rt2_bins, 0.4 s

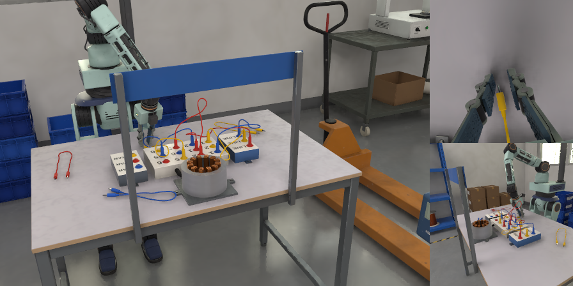R 339 88 828, -38 -9 -92, -24 97 1, 24. Base. Camera 1983 -203 1546, -86 31 -41, 35 94 -3

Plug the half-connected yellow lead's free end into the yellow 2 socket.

0 136 130 148 128 128 128 199 128 128 128
